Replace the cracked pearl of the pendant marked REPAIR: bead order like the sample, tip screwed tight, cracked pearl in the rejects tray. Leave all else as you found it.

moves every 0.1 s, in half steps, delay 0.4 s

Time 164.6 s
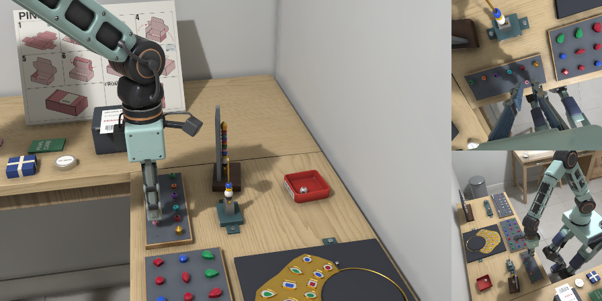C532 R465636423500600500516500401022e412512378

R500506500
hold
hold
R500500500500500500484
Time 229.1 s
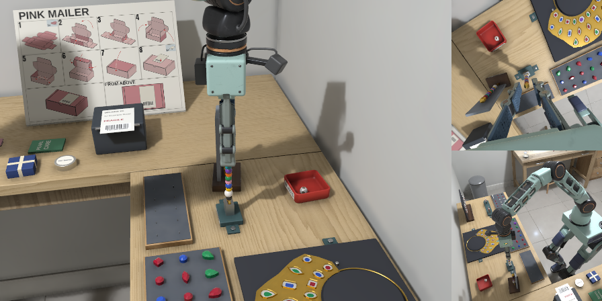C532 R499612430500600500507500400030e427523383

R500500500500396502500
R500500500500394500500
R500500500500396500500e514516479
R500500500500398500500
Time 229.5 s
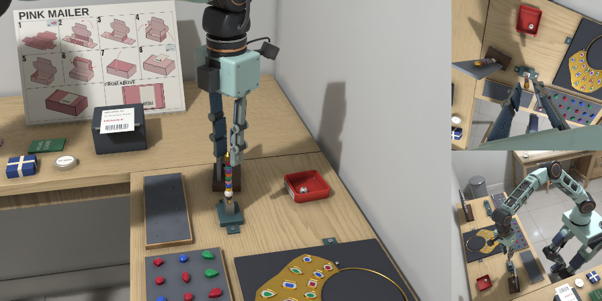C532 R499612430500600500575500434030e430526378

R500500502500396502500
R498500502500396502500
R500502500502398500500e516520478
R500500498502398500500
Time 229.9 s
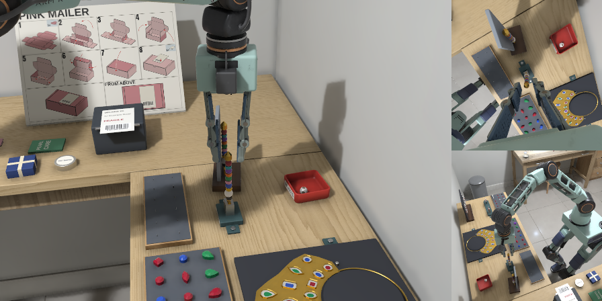C532 R499612430500600500600500507030e433529374

R500500500500398500500
R500500502500396500500
R500500500500396502500e517526484
R500500500500398502500
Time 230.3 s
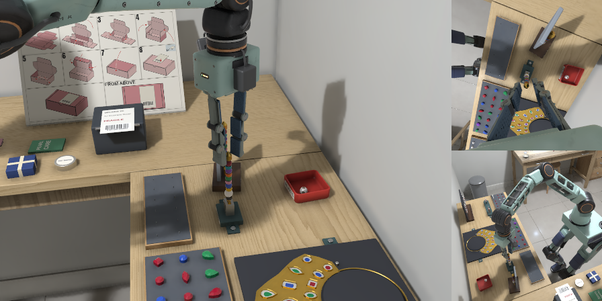C532 R499612430500600500565500576030e436533370

R500502500500400500500
R500500500500418500500
R500500500500442500500
R500500500500468500500
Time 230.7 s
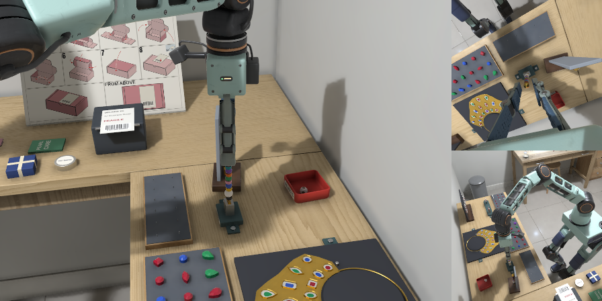C532 R499612430500600500493500600030e439537366

R500500500
hold
hold
R500500500500500500470
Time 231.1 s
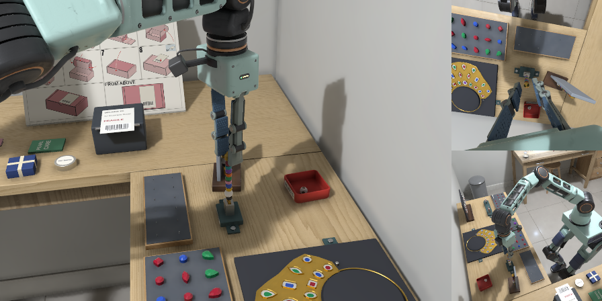C532 R499612430500600500442500581030e441541365

hold
hold
hold
hold
hold
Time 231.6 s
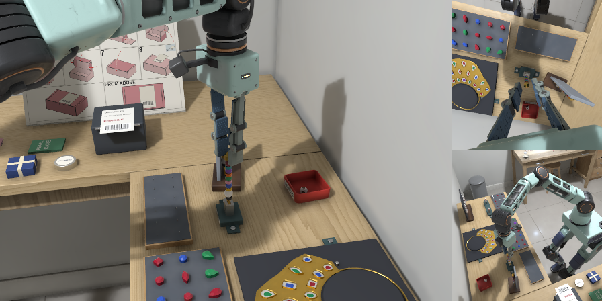C532 R499612430500600500441500580028e441541364

R500500500500512500500e502504498
R500500500500534500500
R500500500500560500500
R500500500500582500500
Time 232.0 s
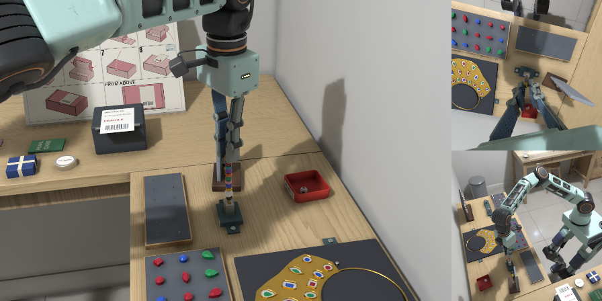C532 R499612430500600500441500580012e441541364

R500500500500598500500
R500500500500602498500e488480513
R498500500500604498500
R500500500500604500500
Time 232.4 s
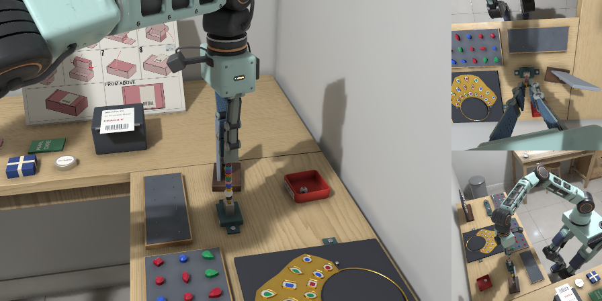C532 R499612430500600500471500596012e441540365

R500500500500602500500
R500500500498602500500e489484517
R500500500498602500500
R500500500500604500500
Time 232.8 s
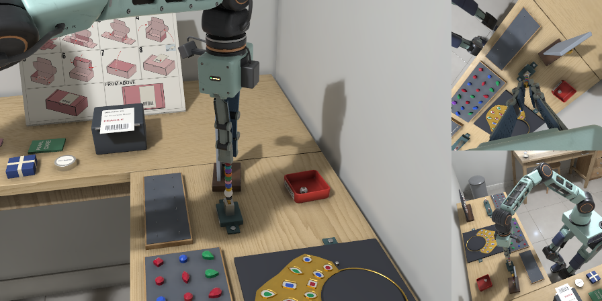C532 R499612430500600500546500589012e438535368

R500500500500604498500
R500500500498602498500
R500500500498602500500e489488518
R500502500500604500500
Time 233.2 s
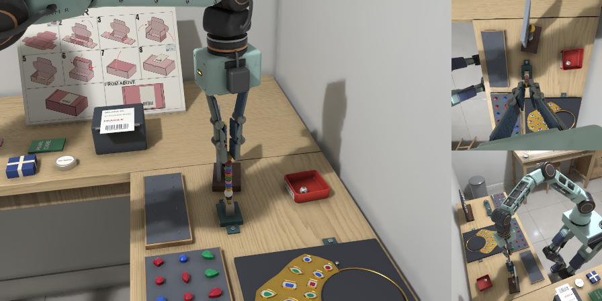C532 R499612430500600500595500531012e435531372

R500502498500602500500
R500502500498604498500
R500502500498602498500e489492518
R502502500500602500500
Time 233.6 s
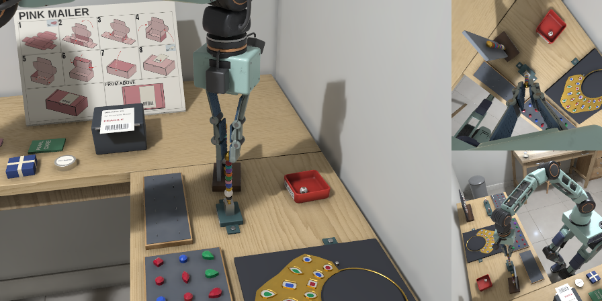C532 R499612431500600500589500455012e432527376

R502502498500604500500
R500502500498604498500
R500502500498604498500
R500502500498602500500
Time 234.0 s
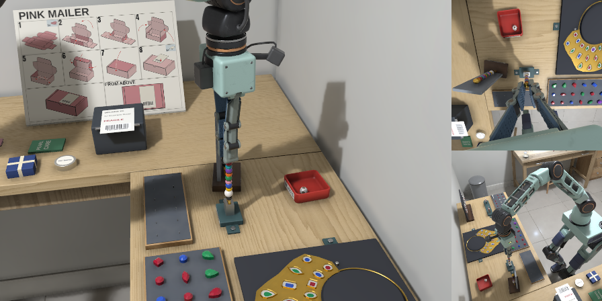C532 R499612431500600500531500405012e429525380

R500502498500602500500
R500502498498602500500e493494514
R500502500498604500500
R500502500498602500500
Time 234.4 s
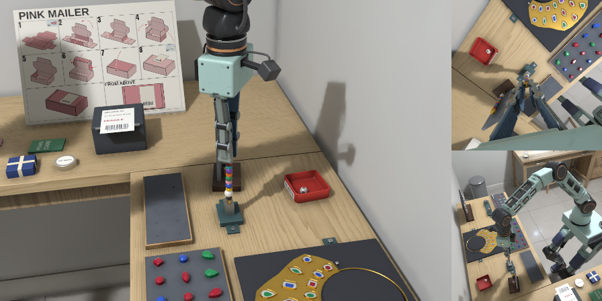C532 R499612431500600500454500411012e426523385

R500502500498604498500
R500502500498604498500
R502502500500602498500
R502502500500604498500e493500514
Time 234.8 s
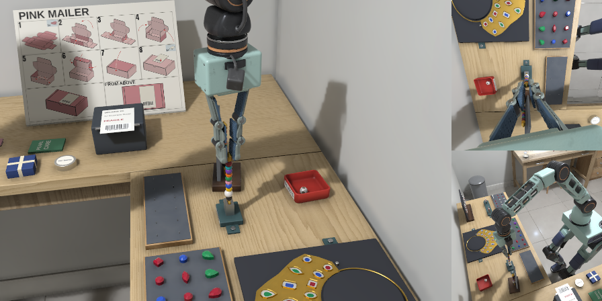C532 R499612430499600500405500470011e424521389

R500502500498592500500
R500502500498570500500
R500502500500544498500
R500502500500520498500
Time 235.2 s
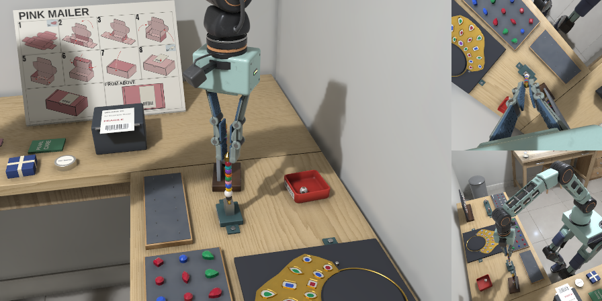C532 R499612431500600500411500545011e422520394

hold
hold
R502502498500476500518
R502502498500452500500
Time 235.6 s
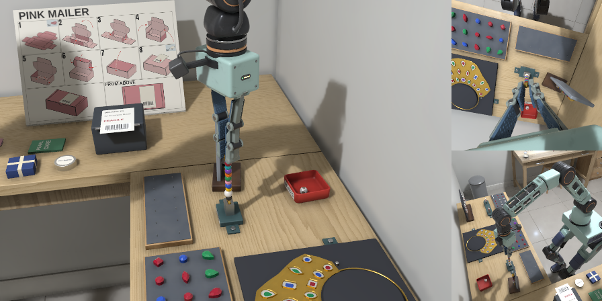C532 R499612431500600500441500580011e421520396

R500502500500426502500
R498504502500406502500
R500500500500396500500
R500498500500396500500e511502475
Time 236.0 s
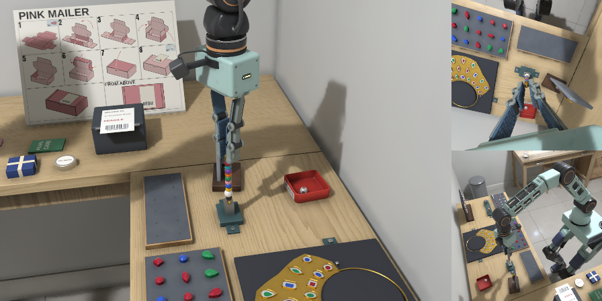C532 R499612430501600500432500573018e421520396

R500500500500396500500
R502500500502396502500
R500500502502396502500
R500500502500396500500
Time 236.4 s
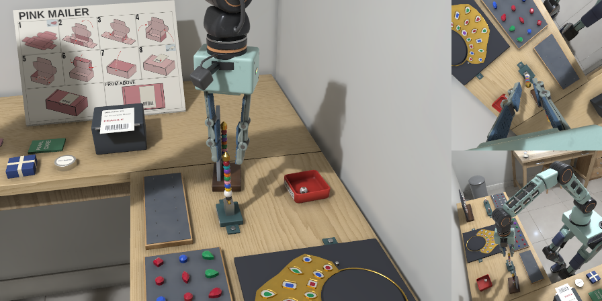C532 R499612430500600500401500513030e422521393

R500500500500396500500
R500500500500398502500
R500500500500398502500e513510475
R498500500502398500500
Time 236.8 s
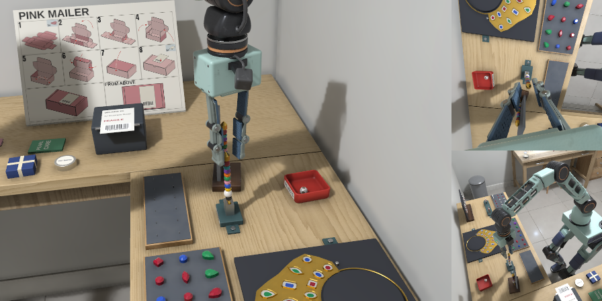C532 R499612431500600500421500438030e425522388

R500500500502396500500
R500500500500398502500
R500500502500398502500
R500500500500396500500
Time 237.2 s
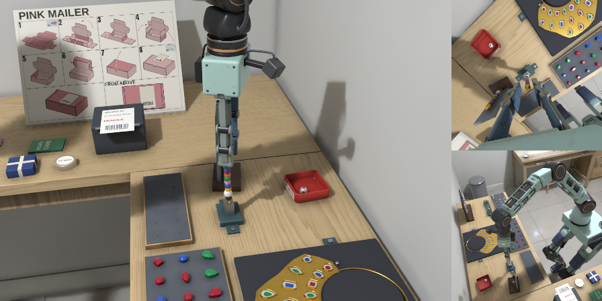C532 R499612431500600500488500401030e427523384

R500500500500396500500e516514476
R500502500500396502500
R502500500500394502500
R500500500500396500500
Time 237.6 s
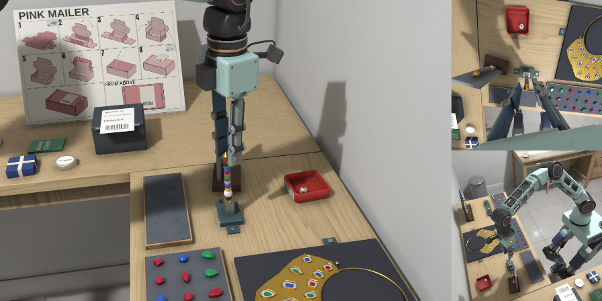C532 R499612431500600500561500421030e429525380

R500500500502396500500
R498502500500398502500e516520476
R500500500500398502500
R500500502500396500500
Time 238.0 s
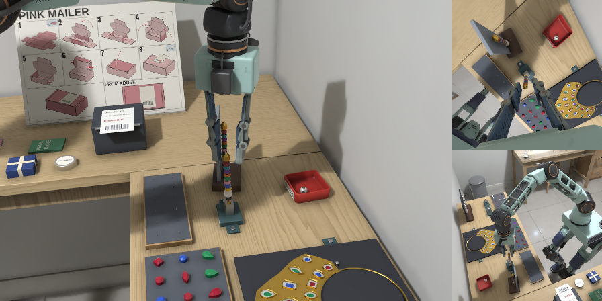C532 R499612430500600500599500488030e433528375

R500500500500398500500
R500500500500398500500e514522481
R500500500502396502500
R500500500500396502500
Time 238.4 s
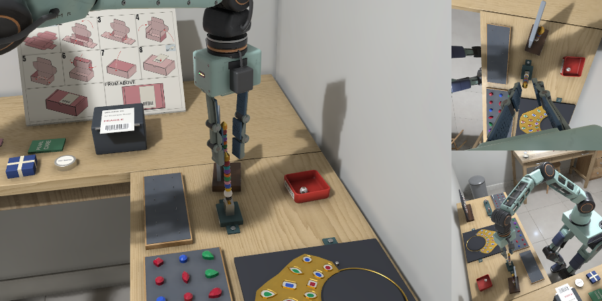C532 R499612430500600500579500562030e436532371

R500500500500398500500
R500500502500402500500
R500500500500418500500e512522489
R500500500500442500500
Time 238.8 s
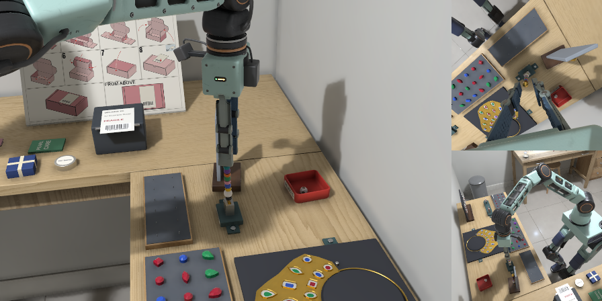C532 R499612430500600500512500599030e439536367

R500502500500470502500
hold
hold
hold
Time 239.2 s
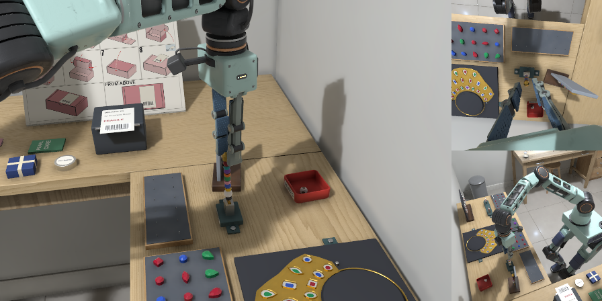C532 R499612431500600500448500585030e441541365

R500500500500500500470
hold
hold
hold
hold
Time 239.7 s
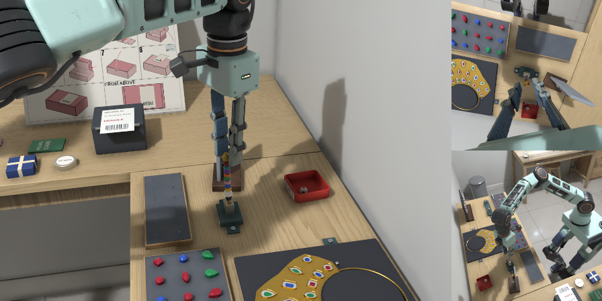C532 R499612431500600500441500581030e442542364

hold
R500500500500504500500
R500500500500522500500
R500500500500546498500
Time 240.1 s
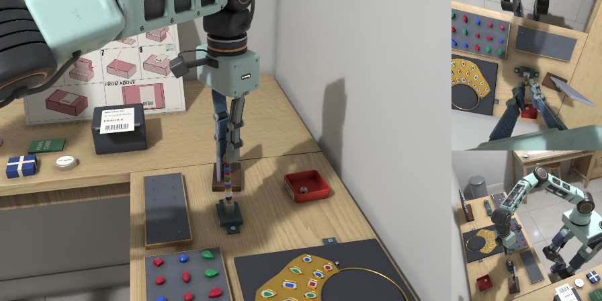C532 R499612431500600500441500580012e442542364

R500500500500572498500
R500500500500592500500e489482508
R500500500500602500500
R500500500500602500500
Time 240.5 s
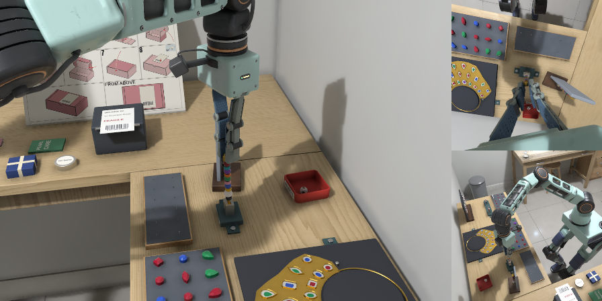C532 R499612431500600500446500584012e442541365

R498500500500604498500
R500500500498602498500e487482515
R500500500498604500500
R500500500500602500500
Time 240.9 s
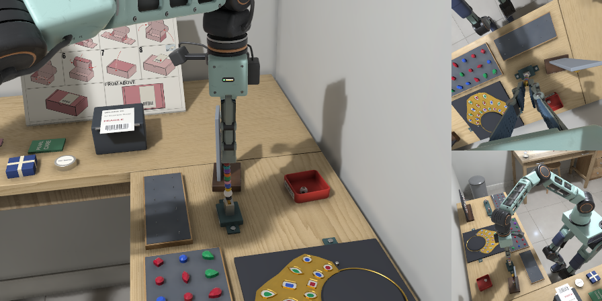C532 R499612430500600500498500600012e439537367

R500500500500604500500
R500500502500604500500
R500500502500604500500e489486517
R500500502498604498500
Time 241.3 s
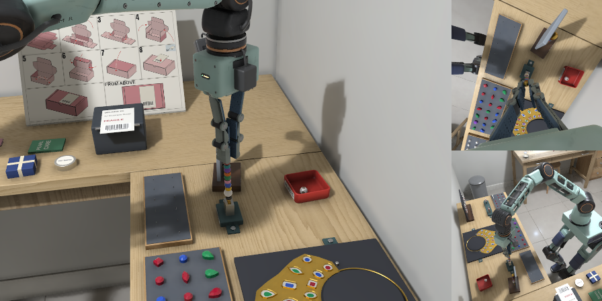C532 R499612430500600500569500572012e436533370

R500502502498604498500
R502502500500604498500
R502502500500602498500e489488515
R502502500500604500500
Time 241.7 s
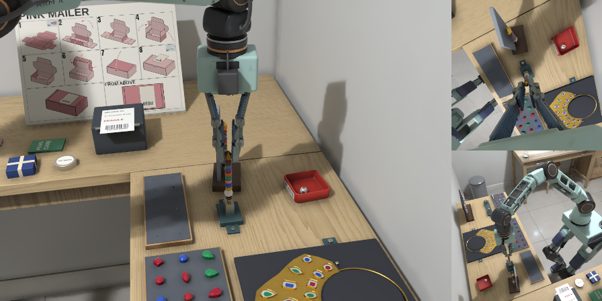C532 R499612430500600500600500492012e433529374

R502502500498604500500
R502502498498604498500
R501502496498602498500
R503502495500604498500
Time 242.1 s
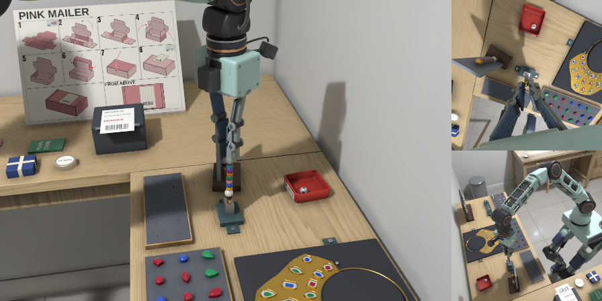C532 R499612431500600500565500424012e430526379

R503502495498604500500e491496514
R501502496498606500500
R501502496498604498500
R500502498498602498500
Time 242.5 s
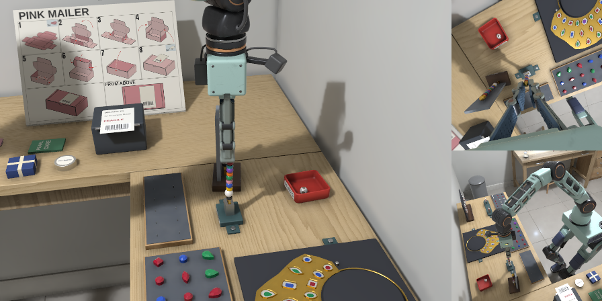C532 R499612431500600500492500400012e427523384

R500502498498604500500
R500502498498604500500
R500502498498606500500e493498516
R500502498498606500500
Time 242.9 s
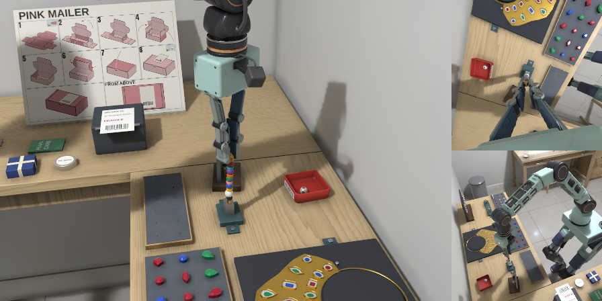C532 R499612431500600501424501435011e425522387

R500502498500604500500
R500502498498600498500
R498502498498582500500
R498502498498558500500
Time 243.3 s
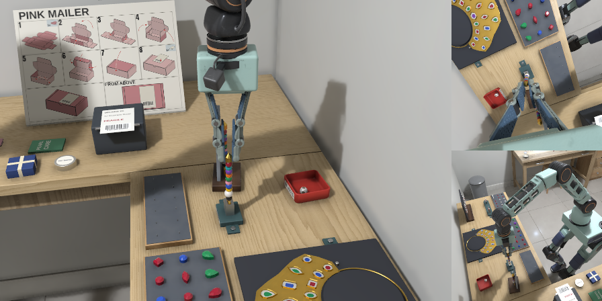C532 R499612431500600500400500498011e423521392

R498502498500532500500
hold
R500502500
R500502500498502500500
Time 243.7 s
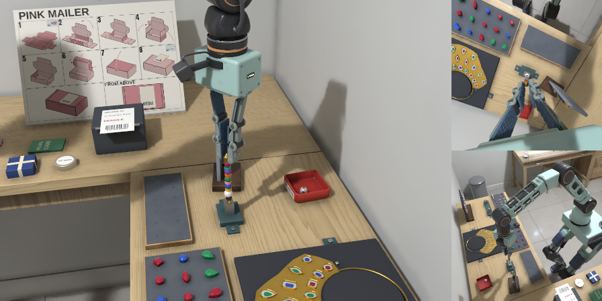C532 R499612431500600500426500567012e421520396

hold
hold
R500502500500500500538
hold
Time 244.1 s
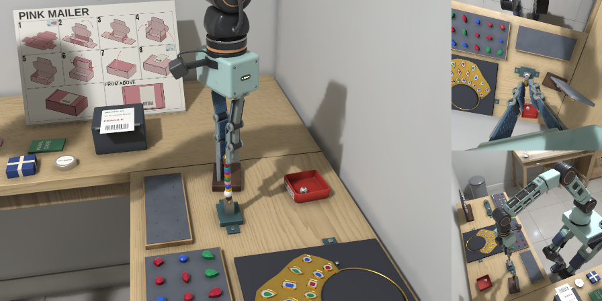C532 R499612430500600501440500580012e421520397

hold
hold
hold
hold
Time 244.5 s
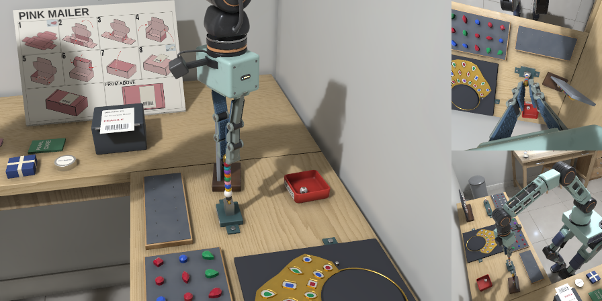C532 R499612430500600500441500581012e421520397

R500498500
R500486500
R500472500
R498452500
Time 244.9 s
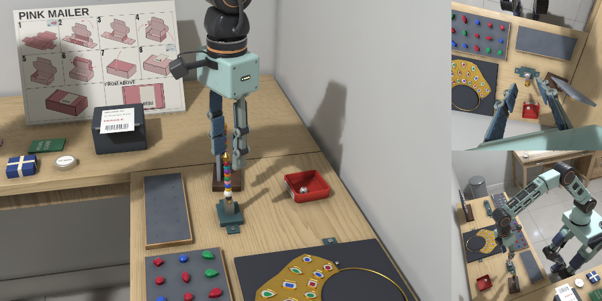C532 R499612430500600500441500581050e421520397

R494434499
R475428497
R454434493e457466480
R439452490
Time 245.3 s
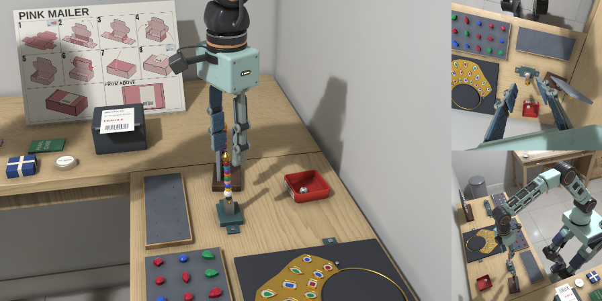C532 R499610430500600500441500581050e420520397

R436470489
R449484492
R466490495
R485496497
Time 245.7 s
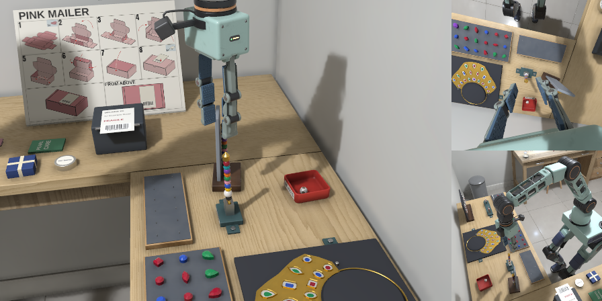C532 R495597430501600500441500581050e413514394

hold
hold
hold
hold
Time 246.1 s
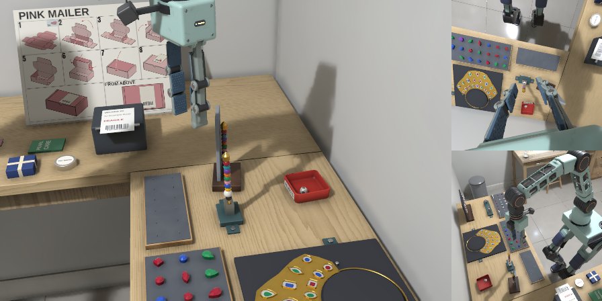C532 R482590428501600500441500581050e403508391

hold
hold
hold
hold
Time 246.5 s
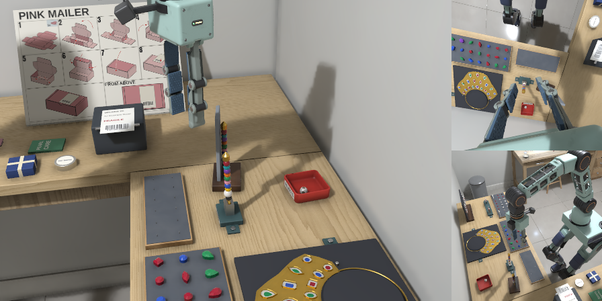C532 R482590428500600500441500581050e403508391

hold
hold
hold
hold
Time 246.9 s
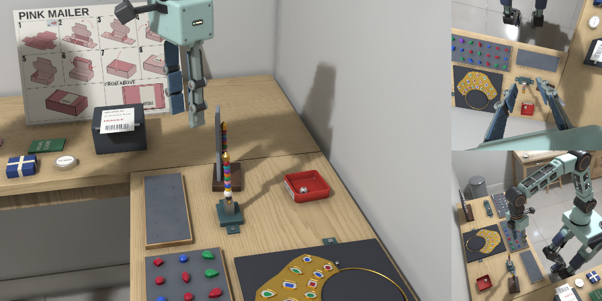C532 R482590428500600500441500581050e403508391

hold
hold
hold
hold
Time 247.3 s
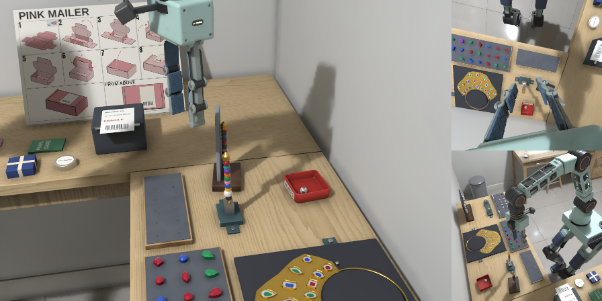C532 R482590428500600500441500581050e403508391

done
